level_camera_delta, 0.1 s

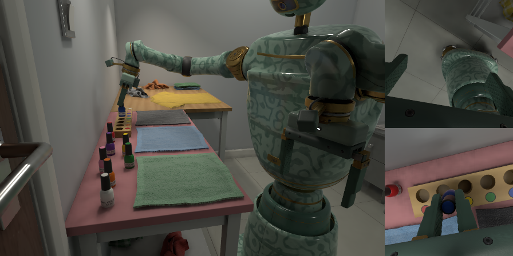R -286 211 939, -34 94 -8, -22 1 98, 18. L 222 223 372, 1 100 0, -53 0 85, 110. Base. Camera 1132, 1 32 95, 100 -2 0

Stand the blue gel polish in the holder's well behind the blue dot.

R484499548500500500498 L500500500 B500500500
